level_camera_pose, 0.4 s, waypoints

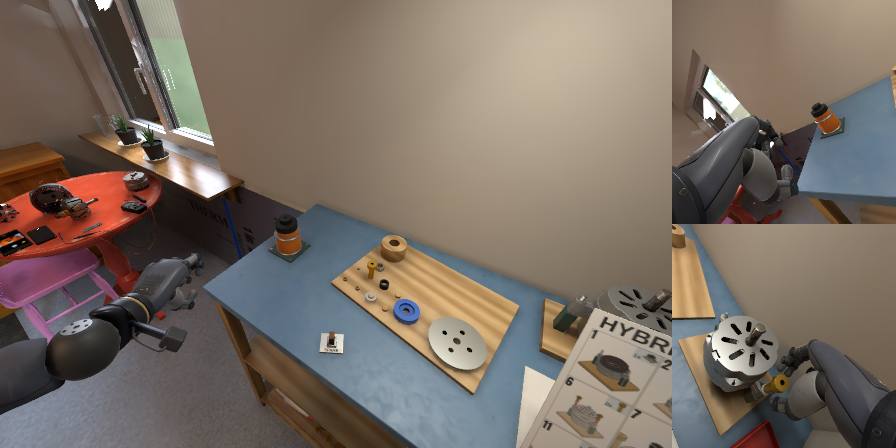R 698 432 272, -4 100 -1, 8 1 100, 36, tips 15 21 124, 24 72 126, 6 72 126, -10 40 66, -21 39 59. L -292 441 374, 6 82 57, -9 57 -82, 16, tips 17 -25 106, 17 -68 108, 6 -44 74, -10 -40 66, -22 -39 60. Base. Camera 618, 0 60 80, 100 0 0
R675608318496600499508501600036t500500500i500500500m500500500r500500500l500500500 L427610344506582557491557418016t500500500i500500500m500500500r500500500l500500500 B500500500

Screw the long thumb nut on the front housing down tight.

R677608322500600500508500600026i500501500 Lt500500501m500500499
